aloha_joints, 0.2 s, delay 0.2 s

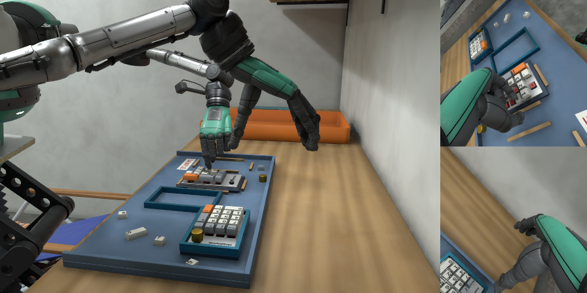R joints 79 54 -59 97 -122 77 -142, 604 -250 196, 0 0 -100, 100 0 0, 96, tips 15 -12 123, 21 106 124, 4 106 125, -13 107 122, -28 104 102. L joints 94 37 -99 82 117 -62 -65, 514 87 57, 3 11 -99, 19 98 11, 13, tips 14 -25 124, 15 -64 125, 6 -43 74, -10 -41 66, -21 -39 60. Torso joints 234. Base. Camera 498 -824 347, 4 96 -27, 100 -5 -1
[1.636, 0.648, -1.727, 1.432, 2.036, -1.091, -1.142, 0.14, 0.014, -0.025, 0.124, 0.015, -0.064, 0.125, 0.006, -0.043, 0.074, -0.010, -0.041, 0.066, -0.021, -0.039, 0.060, 1.378, 0.935, -1.038, 1.693, -2.136, 1.343, -2.471, 1.00, 0.015, -0.012, 0.123, 0.021, 0.106, 0.124, 0.004, 0.106, 0.125, -0.013, 0.107, 0.122, -0.028, 0.104, 0.102, 0.234, 0.000, 0.000, 0.000]

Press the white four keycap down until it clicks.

[1.640, 0.647, -1.702, 1.381, 2.042, -1.111, -1.124, 0.18, 0.015, -0.025, 0.124, 0.014, -0.072, 0.127, 0.006, -0.043, 0.073, -0.010, -0.041, 0.065, -0.021, -0.039, 0.059, 1.380, 0.937, -1.037, 1.695, -2.135, 1.344, -2.471, 1.00, 0.015, -0.012, 0.123, 0.021, 0.106, 0.124, 0.004, 0.106, 0.125, -0.013, 0.107, 0.122, -0.028, 0.104, 0.102, 0.234, 0.000, 0.000, 0.000]
